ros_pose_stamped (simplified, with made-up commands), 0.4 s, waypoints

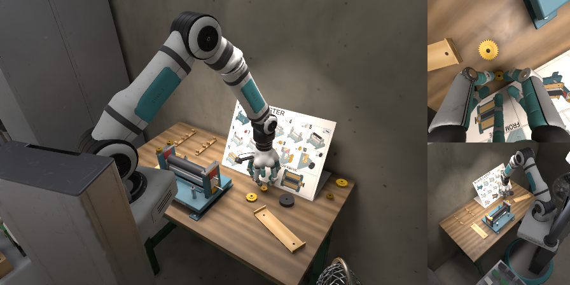R 492 -278 64, 0 0 -100, 95 -30 0, 38, tips 0 -27 147, 25 -8 147, 16 21 147, -16 22 146, -26 -8 146. Base. Camera -377 -472 841, 76 34 -56, 35 -93 -9
pose: {position: {x: 0.4924, y: -0.2781, z: 0.0639}, orientation: {x: -0.807, y: -0.591, z: 0.000, w: 0.001}}
gripper: {position: 0.0377}
thumb: {thumb_x: 0.0000, thumb_y: -0.0271, thumb_z: 0.1470}
index: {index_x: 0.0254, index_y: -0.0084, index_z: 0.1467}
middle: {middle_x: 0.0157, middle_y: 0.0215, middle_z: 0.1466}
ring: {ring_x: -0.0158, ring_y: 0.0218, ring_z: 0.1465}
little: {little_x: -0.0257, little_y: -0.0081, little_z: 0.1465}
base: {forward: 0.0000, left: 0.0000, turn_left: 0.000}

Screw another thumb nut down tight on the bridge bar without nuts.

pose: {position: {x: 0.4941, y: -0.2760, z: 0.0155}, orientation: {x: -0.807, y: -0.591, z: 0.000, w: 0.001}}
gripper: {position: 0.0378}
thumb: {thumb_x: 0.0000, thumb_y: -0.0275, thumb_z: 0.1471}
index: {index_x: 0.0254, index_y: -0.0087, index_z: 0.1468}
middle: {middle_x: 0.0161, middle_y: 0.0212, middle_z: 0.1466}
ring: {ring_x: -0.0159, ring_y: 0.0218, ring_z: 0.1464}
little: {little_x: -0.0258, little_y: -0.0077, little_z: 0.1464}
